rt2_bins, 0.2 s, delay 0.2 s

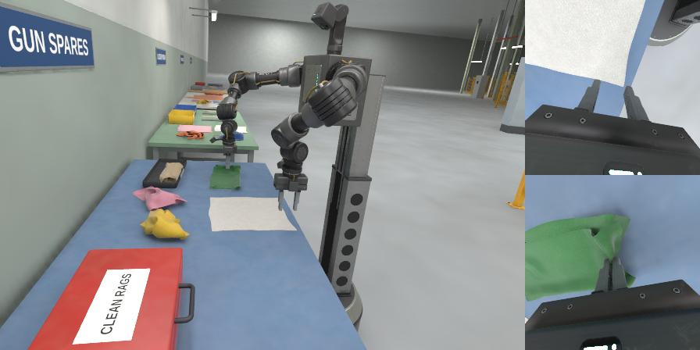R 468 -225 842, 0 -1 -100, -8 -100 1, 4. L 285 377 882, 0 0 -100, -100 0 0, 43. Base. Camera 572 1409 1351, -17 -93 -32, -99 15 7

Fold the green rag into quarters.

0 129 140 138 126 127 128 243 128 128 128 128 128 128 155 128 128 128
